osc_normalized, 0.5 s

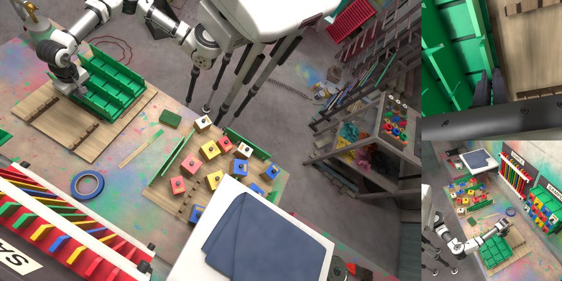R 766 -114 989, 0 -1 -100, 92 39 0, 5. Base. Camera 748 466 1753, -38 -16 -91, -78 59 22

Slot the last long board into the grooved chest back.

[-0.002, -0.005, -0.070, 0.002, 0.012, 0.002, 1.00, 0.000, 0.000, 0.000]
